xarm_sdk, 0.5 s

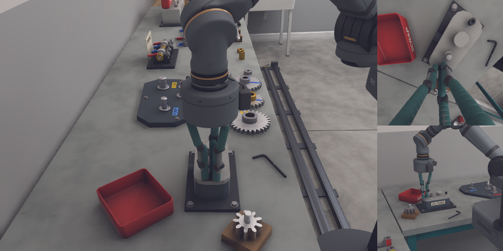R 567 236 78, 0 0 -100, -29 -96 0, 12. Camera 569 751 520, 6 -84 -54, -100 -4 -5
arm.set_servo_cartesian([567.4, 236.0, 78.0, 179.9, 0.2, -16.9])
arm.set_gripper_position(79)

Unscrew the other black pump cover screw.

arm.set_servo_cartesian([568.2, 236.9, 80.0, 179.9, 0.1, -47.6])
arm.set_gripper_position(179)
